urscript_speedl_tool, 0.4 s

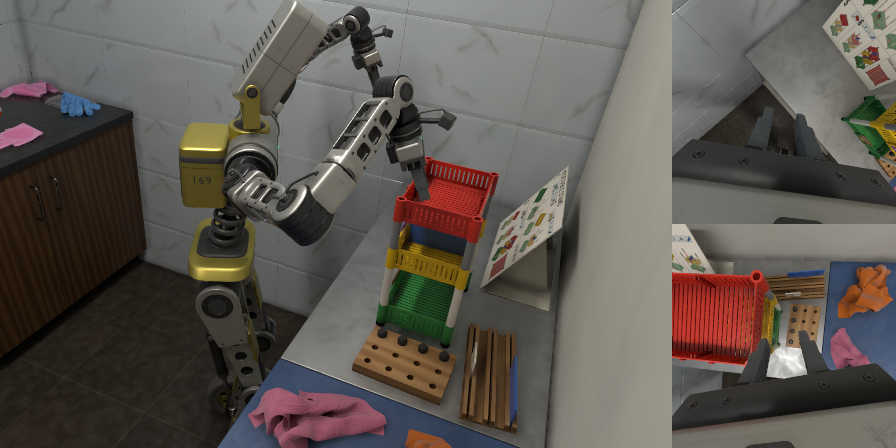R 220 495 971, 42 91 -4, -10 0 -100, 40. L 169 493 1631, 41 91 11, 25 0 -97, 30. Base. Camera 936, 4 52 85, 100 -9 0

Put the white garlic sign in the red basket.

speedl(in_tool([0.000, 0.000, 0.000, 0.00, 0.00, 0.00]), a=5) # right
rq_move(163) # right
speedl(in_tool([0.000, 0.001, 0.000, 0.00, 0.00, 0.00]), a=5) # left
rq_move(186) # left
set_base([0.000, 0.000, 0.293])
